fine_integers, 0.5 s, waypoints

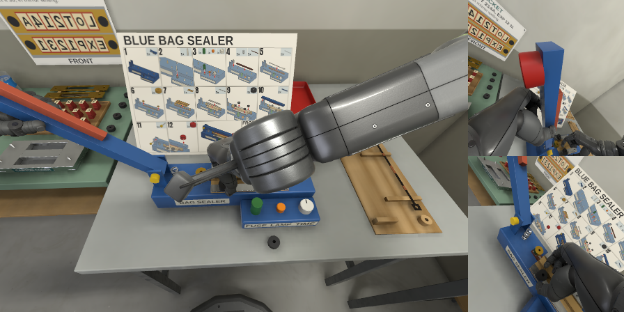R 393 -4 88, -1 0 -100, 93 38 -1, 19, tips 15 24 125, 15 71 125, 6 44 74, -10 40 66, -21 39 60. L 432 269 242, -3 -99 -17, -100 3 0, 16, tips 15 -25 124, 15 -66 126, 6 -45 62, -10 -43 55, -22 -41 51. Base. Head -4 40. Camera 166 -4 446, 63 -6 -77, -7 -100 1
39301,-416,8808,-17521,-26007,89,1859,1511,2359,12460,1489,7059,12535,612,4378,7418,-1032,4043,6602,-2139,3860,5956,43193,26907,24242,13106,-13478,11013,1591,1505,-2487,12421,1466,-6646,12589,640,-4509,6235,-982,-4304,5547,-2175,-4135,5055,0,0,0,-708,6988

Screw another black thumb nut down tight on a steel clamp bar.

39381,-327,8940,-11205,-29320,-92,1824,1497,2373,12460,1476,7039,12550,598,4368,7388,-1036,4047,6606,-2111,3871,5914,43202,26960,24297,13102,-13478,11014,110,1700,-3984,12105,1679,-5079,12158,640,-4515,6234,-992,-4322,5515,-2137,-4136,5058,8,-7,-1,-705,6986
